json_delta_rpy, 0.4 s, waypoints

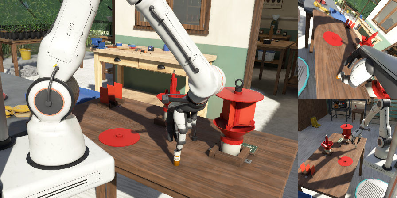R 448 -86 954, 1 4 -100, 42 91 4, 39, tips 22 36 177, 33 96 178, 8 96 178, -14 58 91, -31 56 81. Base. Camera -193 -709 1392, 60 74 -31, 78 -62 4

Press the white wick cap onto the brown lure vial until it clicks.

{"arm": {"position": {"x": 12.9, "y": 18.5, "z": -6.1}, "rotation": {"roll": -2.3, "pitch": 0.9, "yaw": -0.1}, "thumb": {"thumb_x": 0.0, "thumb_y": -0.3, "thumb_z": 0.1}, "index": {"index_x": -0.1, "index_y": 0.1, "index_z": 0.0}, "middle": {"middle_x": 0.0, "middle_y": 0.3, "middle_z": 0.1}, "ring": {"ring_x": 0.0, "ring_y": -0.4, "ring_z": 2.5}, "little": {"little_x": 0.9, "little_y": 0.1, "little_z": 2.0}}, "base": {"forward": 0.1, "left": 0.0, "turn_left": 0.0}}
